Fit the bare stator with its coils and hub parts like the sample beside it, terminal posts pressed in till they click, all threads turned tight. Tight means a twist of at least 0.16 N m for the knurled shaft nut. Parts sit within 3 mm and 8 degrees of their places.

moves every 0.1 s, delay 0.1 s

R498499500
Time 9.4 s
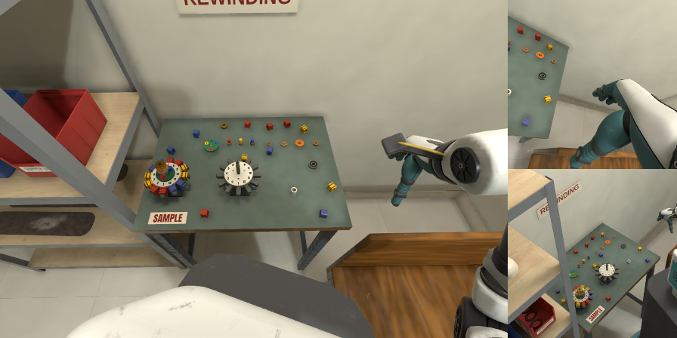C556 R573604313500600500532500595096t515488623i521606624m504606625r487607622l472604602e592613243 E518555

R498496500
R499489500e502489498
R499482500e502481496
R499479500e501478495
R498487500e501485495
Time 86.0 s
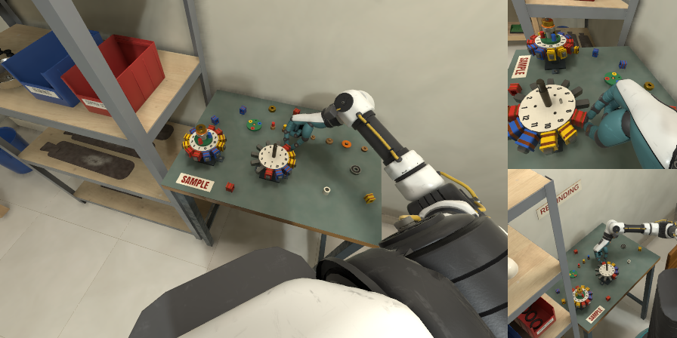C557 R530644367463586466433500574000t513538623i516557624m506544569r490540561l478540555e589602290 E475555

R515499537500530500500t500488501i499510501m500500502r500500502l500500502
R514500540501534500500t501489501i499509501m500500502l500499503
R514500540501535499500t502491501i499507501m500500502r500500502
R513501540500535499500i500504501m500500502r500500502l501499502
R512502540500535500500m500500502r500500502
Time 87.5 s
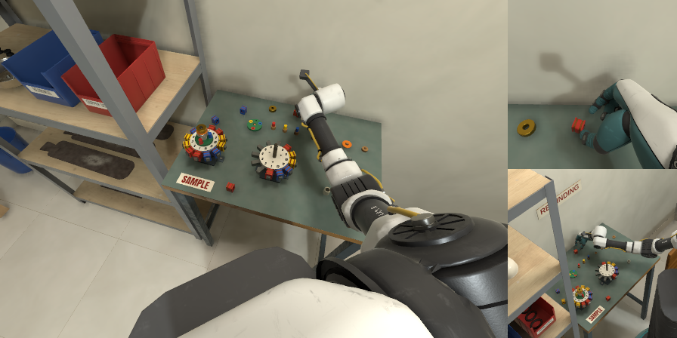C557 R548652417460587530560500580017t515524624i516569625m506544574r490540566l479539559e555614301 E475555

R497501501
R492509505
R490514506501499500500t501502500i500497499
R493515503t501507499i500492498m500500499r500500499l500500499
R496511501t500504500i499496500m500500501r500500501l500500501
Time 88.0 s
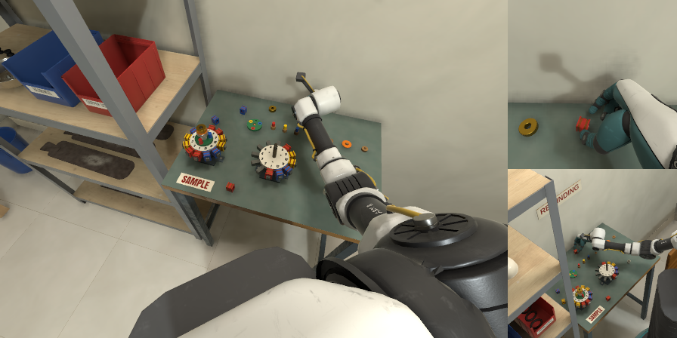C557 R545656419460587530559500580016t515525624i516568625m506544574r490540566l479539559e551614303 E475555

R499507499t500503501r500500501
R500503499t500502501i500499501m500500501r500500501l500500501
Rt500503500i501496500
Rt500505500i501495500
Rt500502499i500498499
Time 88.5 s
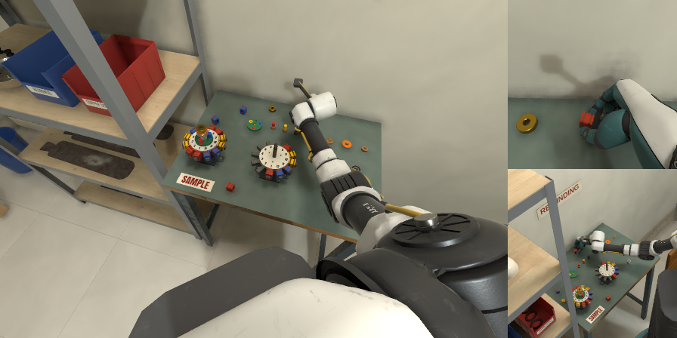C557 R545660420460587530559500580009t515530625i516564626m506543574r490540566l479539560e550614304 E475555

R499496499t501509498i501493498m500500498r500500498l500500498
R499493498t501515495i502486495m500500497r500500497l501500497
R498486494500494500500t501518494i502484494m500500497r500500497
R494476485500482500500i502484495m500500497r500500497l501501497
R490472478500472500500t502516495m500500497r500500497
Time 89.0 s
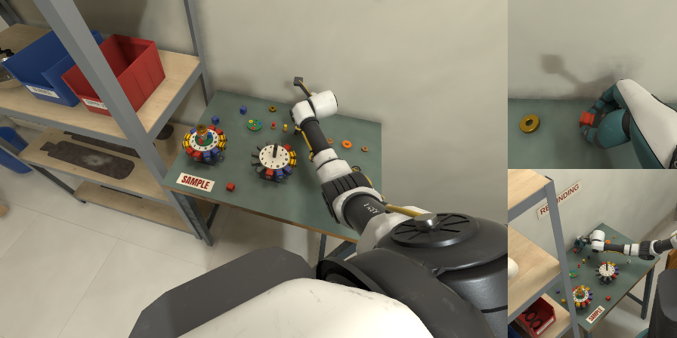C557 R544658419459587529557500582006t515532624i515562625m507544572r490540564l479539558e551614303 E475555

R487476474500466500500i503484495m500500497r500500497l501500497
R487483473500464500500m500500497r500500497l500500498
R486487473500464500500
R485489474500464500500m500500497r500501497l500500498
R485491474500464500500
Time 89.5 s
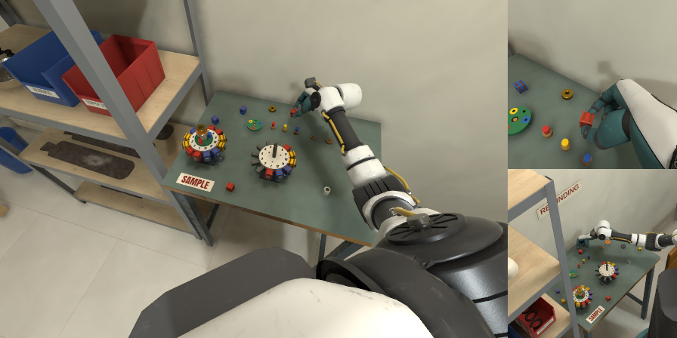C557 R538648406450587502503499600006t515532624i516562625m507544568r490540560l479540554e567611300 E475555

R486492474500465501500m500500497l500501498
R486493473499465501500m500500497r499501498
R485494473499465500500
R484495473500464500500
R484496473500465500500m500501499r500502499l500501499
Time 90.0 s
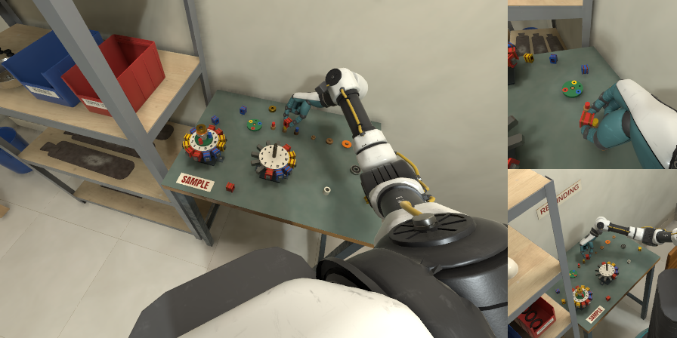C557 R530645390461587469438500578006t515532624i516562625m507544563r490541557l478541552e567604308 E475555

R484496472500465500500
R485496474499468500500
R488497479499473500500
R491497485500482500500
R496498492500491500500
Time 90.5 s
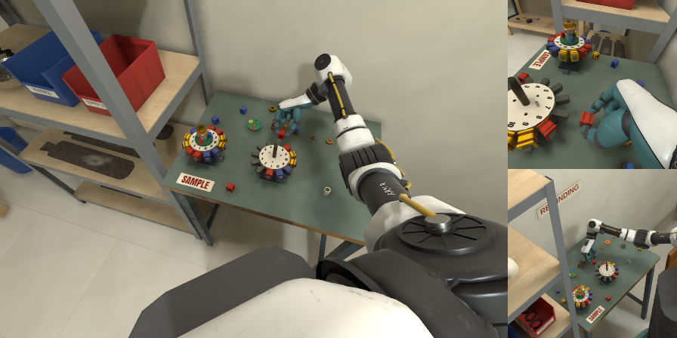C557 R523644377483587453406500534007t515532624i516562625m507545562r490543556l478542551e555601315 E475555

hold
hold
hold
R498498495499505499500
R497498491498508499500
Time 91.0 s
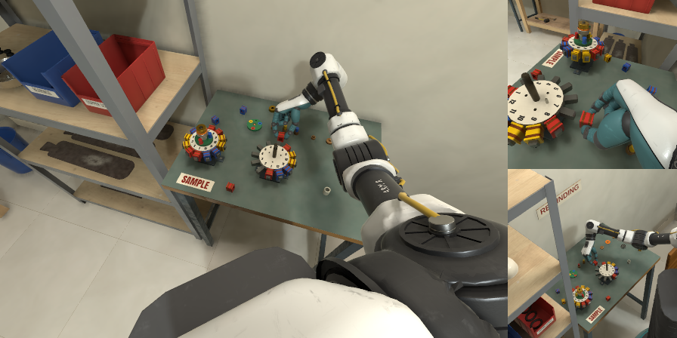C557 R523644376485586452405500530007t515532624i516562625m507545562r490543556l478542551e556602314 E475555

R498499488498506500500
R498498489t502512497i501487496
R496498489t500504499i500496499
R496498490t500499500i500501500
R497498493t500497500i501503500
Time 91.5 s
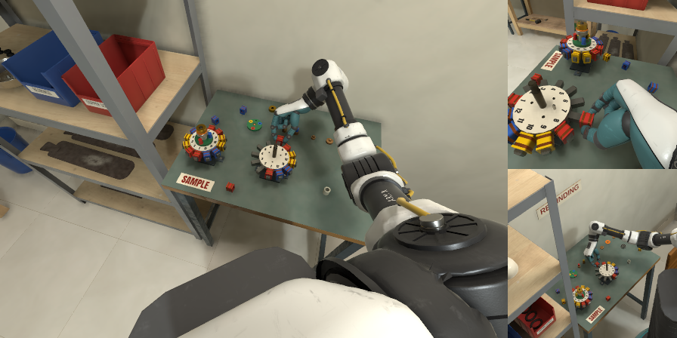C557 R522645372482586452407501537007t515531624i515563625m507545562r490543556l478542551e560606309 E475555

Rt500495500i500505500
Rt500494500i500506500m500499505r500498504l500499504
R500498502i499504500m500499506r500499504l500499503
R500498505501498500500t500498500m500501507r500498507l501498506
R500498508501496500500t500506500i499495500m499500508r500499507l501498506
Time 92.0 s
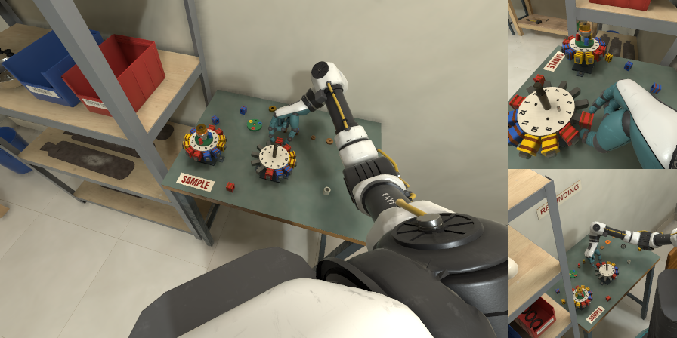C557 R521644371482585451407501537017t515525624i516569625m507544566r490541559l478541553e561606308 E475555

R501499508501495500500t500506500i500495500r500499506l501499505
R501498507502495500500i500495500
R501498504i500496500m500500501
Rt500504499i500494499
R500498498t500503500i500496500
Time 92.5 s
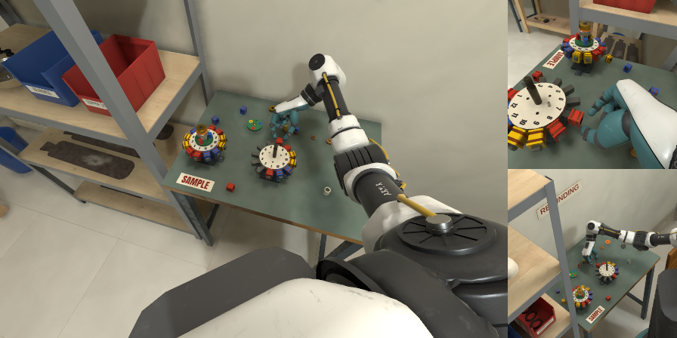C557 R522645375485586452405500530009t515530624i515564626m506544574r490540566l479539559e555602314 E475555

Rt501505499i501494499r500500499
R499498496t500500501i500500501r500499500
R498498495i500501500r500500501
R498498492r500500501
R497498490
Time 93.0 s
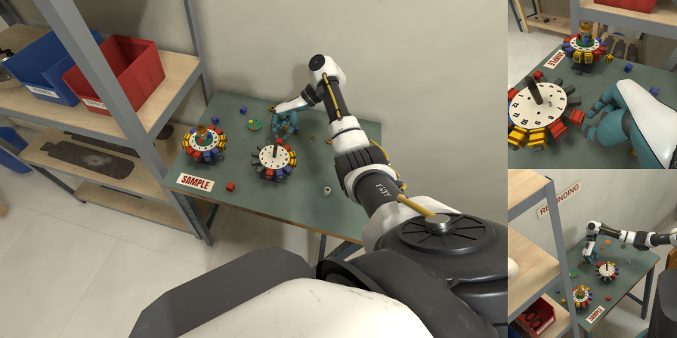C557 R522644374485587452405500530004t515533625i516560626m506544574r490540566l479539559e557604312 E475555

R496498488
R496498487
R498498491
hold
Rt502500499
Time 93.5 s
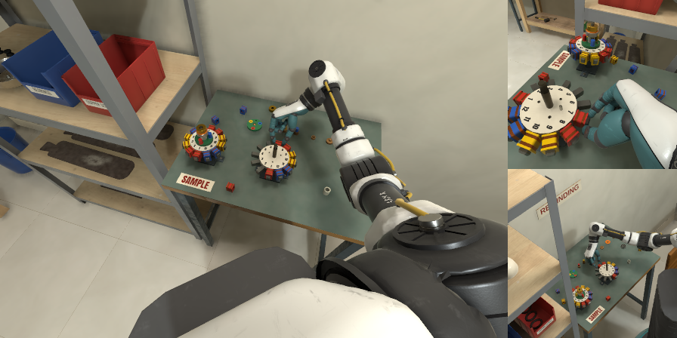C557 R520644370485587453405500530005t513532625i515561625m506544574r490540566l479539560e559607309 E475555

hold
R499498498t502501499
R501497504t503501500i500499500
R505496510501500500500t502501500
R514496512505501498500t499500500i500501500
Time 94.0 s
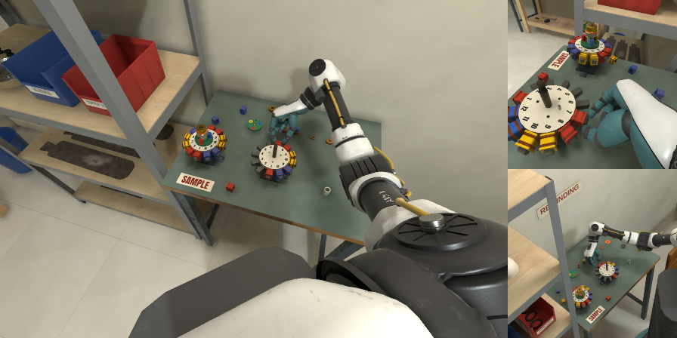C557 R521644372485587453405500530004t516533624i516561625m506544574r490540566l479539560e558605311 E475555

R524497511510503496500t499493500i500507500
R537498512516505495500t499491500i499509500
R546499514520506493500
R550502516521506492500
R548505516521506491500
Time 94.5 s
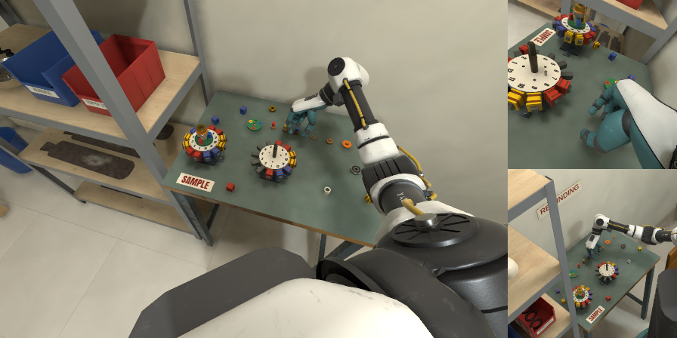C557 R542645381492598480408500538017t514525624i515569625m506544574r490540566l479539560e574603305 E475555

R537508512517505493500
R526510508512503495500
R513506504506502497500
R504501501
hold
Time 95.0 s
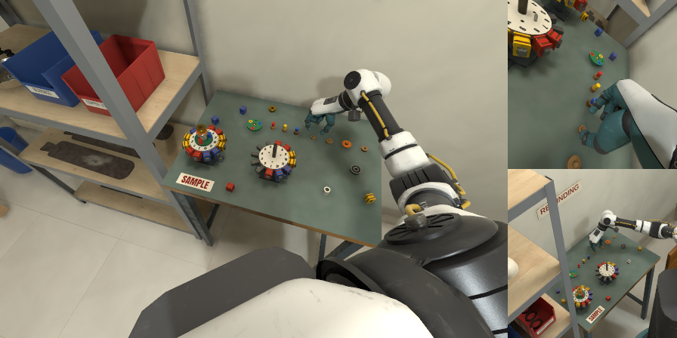C557 R554649386500600498410500543018t514524624i515569625m506544574r490540566l479539560e582601299 E475555

hold
R499496499
R499489499e499491501
R499480499e499482500
R500472499e499476500
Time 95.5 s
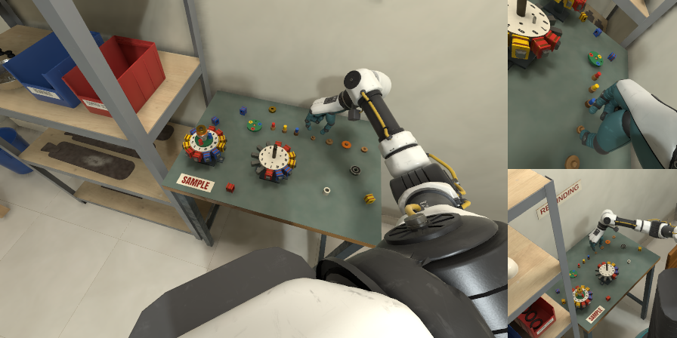C557 R554648387500600499410500543018t514524624i515569625m506544574r490540566l479539560e582601300 E475555

R500474498e499477500
R499478498e498479500
R499480499e497480500
R499481499e497480500
R499485499e496481500
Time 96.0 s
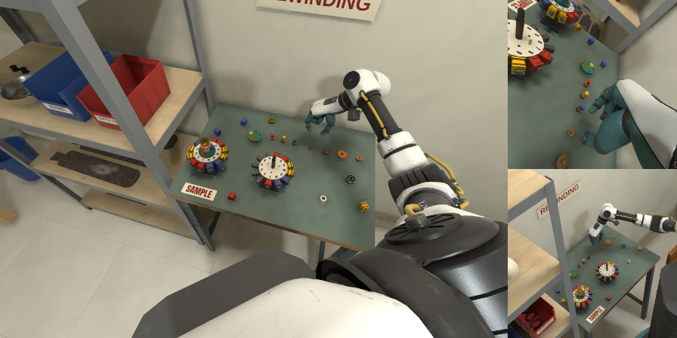C556 R553648388500600499410500543018t514524624i515569625m506544574r490540566l479539560e580601301 E475555

R499492498e496488500
hold
hold
hold
hold
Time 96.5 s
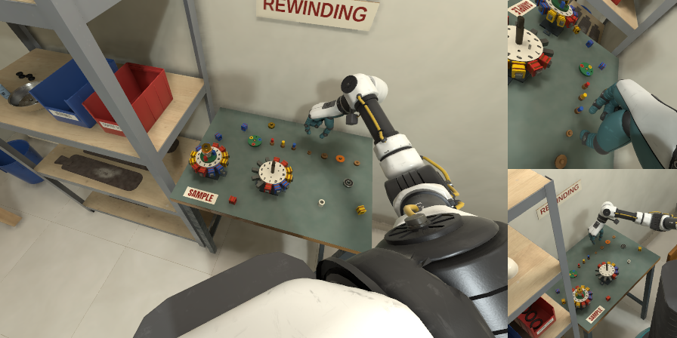C556 R553650388500600498410500543018t514524624i515569625m506544574r490540566l479539560e579602302 E475555

hold
B504504500
B510511500
B517519500
B523527501
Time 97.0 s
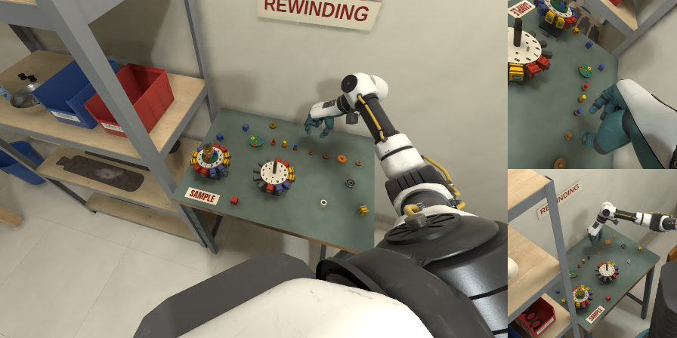C556 R552650389499600499410500543018t514524624i515569625m506544574r490540566l479539560e577602302 E475555

B529533501
B535539501
B539543501
B542547501
B544549501
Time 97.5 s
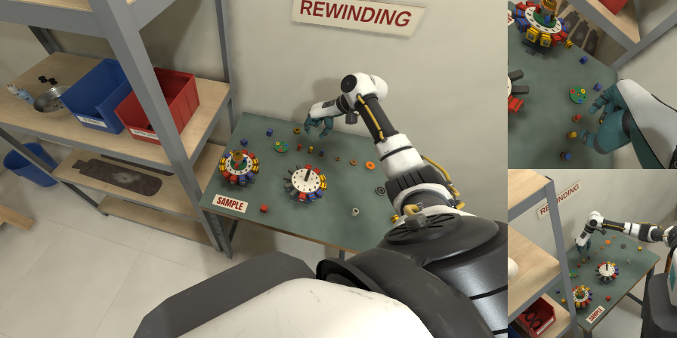C556 R552650388500600499410500543018t514524624i515569625m506544574r490540566l479539560e579602302 E475555

B544550501
B544550501
R500498499 B543548501
B540544501
B536540501
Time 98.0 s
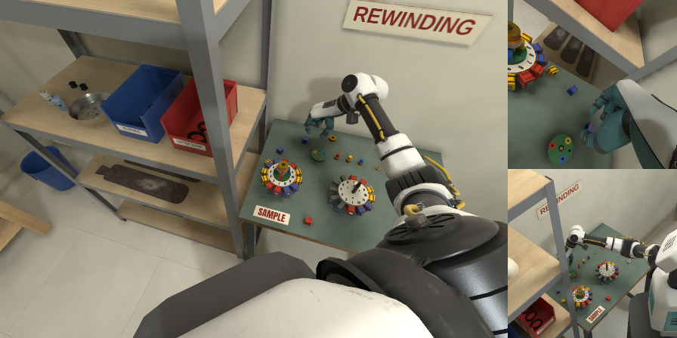C556 R554650388500600498410501543018t514524624i515569625m506544574r490540566l479539560e584602300 E475555

B532536500
B527530500
B521523501
B514516501
B507508500
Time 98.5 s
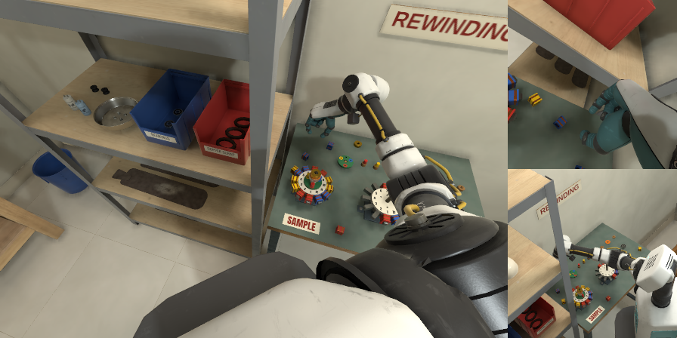C556 R554650388500600498410501543018t514524624i515569625m506544574r490540566l479539560e583602301 E475555

hold
hold
hold
hold
hold
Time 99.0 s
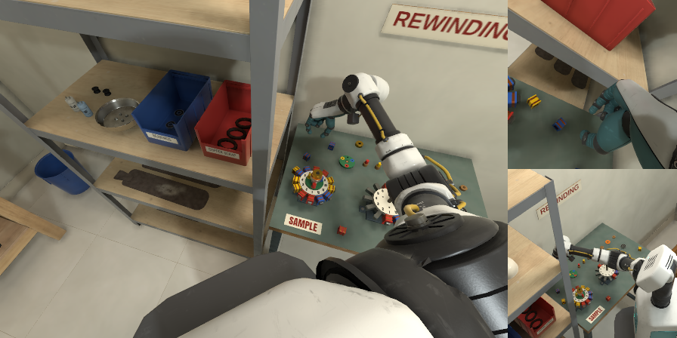C556 R553650389499600498410500543018t514524624i515569625m506544574r490540566l479539560e579602302 E475555

hold
hold
hold
hold
hold
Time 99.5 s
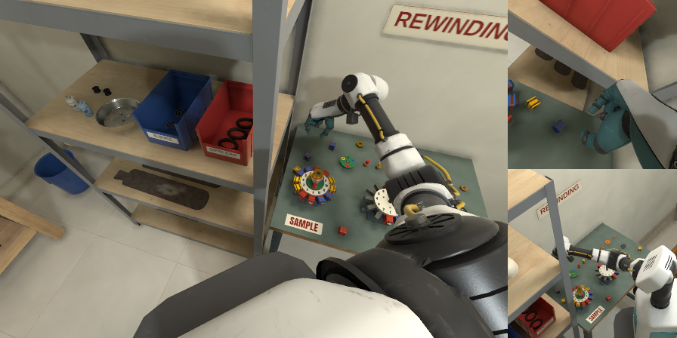C556 R553650388500600498410500543018t514524624i515569625m506544574r490540566l479539560e579602302 E475555

E497500
E480500
E453500
E430500
E426500
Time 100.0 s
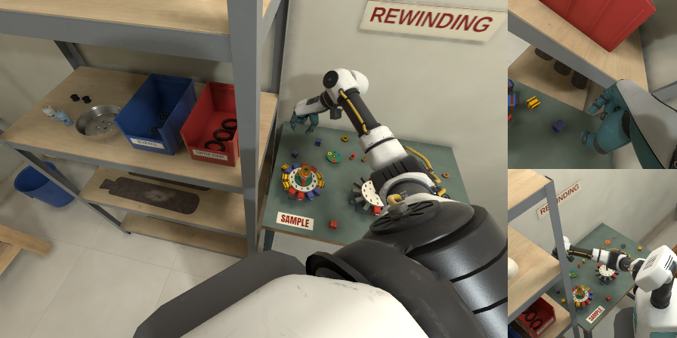C556 R528650395500600498404500529018t514524624i515569625m506544574r490540566l479539560e567602313 E466555

E444500
hold
hold
hold
hold
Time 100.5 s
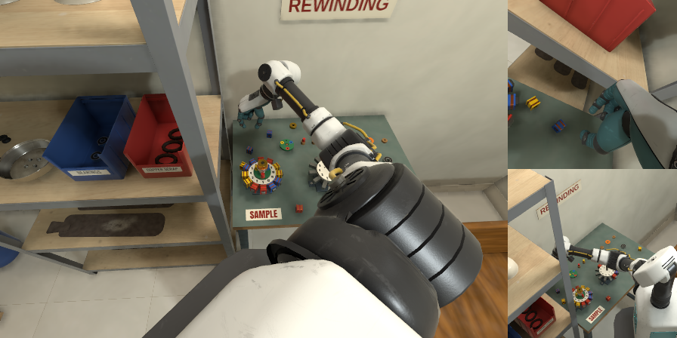C556 R495650398500600498400500510018t514524624i515569625m506544574r490540566l479539560e550602325 E455555

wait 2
R509499506505501500500
R519501514511502499500
R528507522516503498500
R533515526518503498500
R532526525518503498500
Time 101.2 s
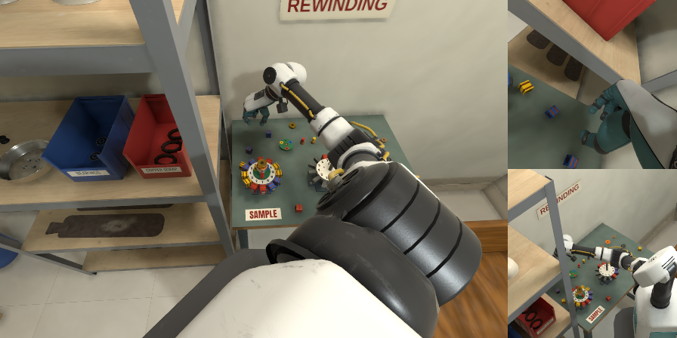C556 R504653406502599515401501513018t514524624i515569625m506544574r490540566l479539560e557600324 E455555

R527534521516503498500
R516534512510502499500
R507529506505501499500
R501516501
hold
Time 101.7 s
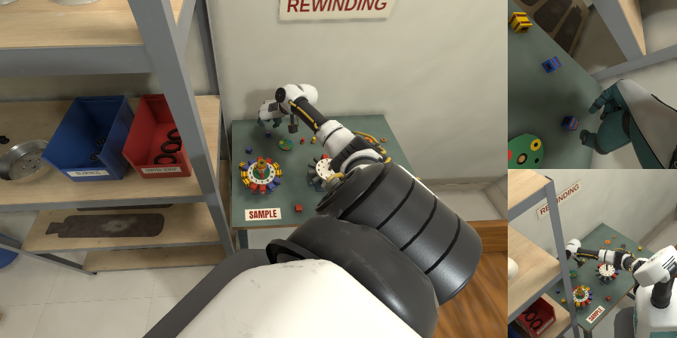C556 R514669415506594533401500516018t514524624i515569625m506544574r490540566l479539560e554604321 E455555

hold
hold
R500507498501498500500
R500515498501496500500i500499500
R499517498t501505500i501494499m500500499r500500499l500500499
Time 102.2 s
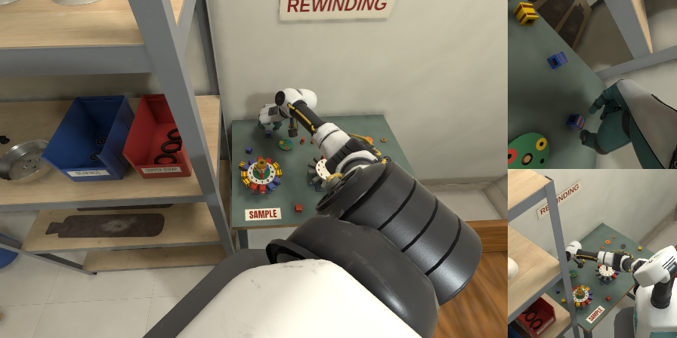C556 R514672414505594534401500514018t514524624i515569625m506544574r490540566l479539560e553605321 E455555

R499514499t501504501i500495500m500499500l500500501
R499510498500499500500i500495500l500500501
R500505498t500504500i500497500m500500501l500500501
Rt500505500i500495500
Rt500505500i500495500
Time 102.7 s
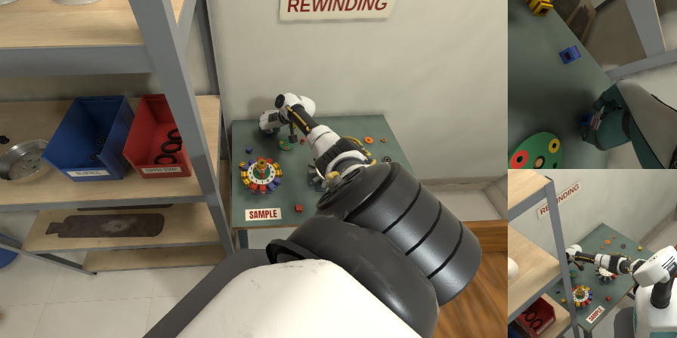C556 R514678414504594534401500512009t515529625i515563625m506543574r490540566l479539560e548606323 E455555

Rt500503499i500497499l500500499
Rt501509497i502492497m500500498r500500498l500500498
R500496499t502515495i503486495m500500497r500500497l501500497
R500491498500501500500t502517494i503484494r500500497
R503484494500506500500t501517495m500500497r500500497l501501497
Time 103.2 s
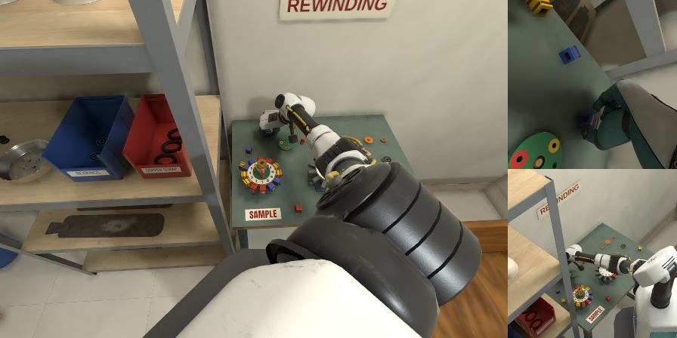C556 R514677414504594534401500512007t515531624i516562625m506544572r490540563l479539557e549606322 E455555

R505479489500512500500i502484494m500500497r500500497
R507481486500515500500m500500497r500500497l501500498
R506485484500516500500t502516495m500500497r500500497l500500498
R506489484500517500500
R506491485500517500500m500500497r500501497l500500498
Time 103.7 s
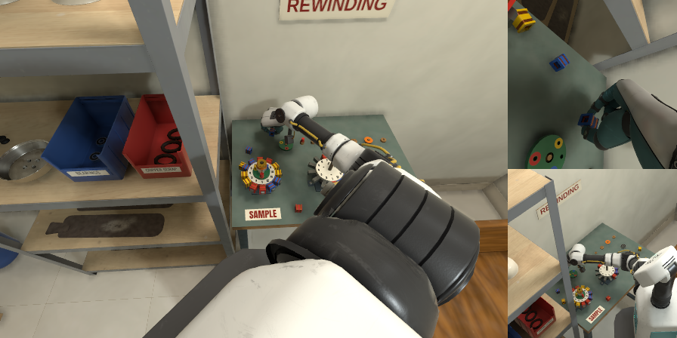C556 R518669408513594532407500538007t515531624i516562625m506544568r490540559l479540554e565606313 E455555

R506492485500518500500
R507492485500519501500m500500497l500501498
R508493483500520501500
R509493482500521500500t503517495m500501498r499501499
R509494480500523500500
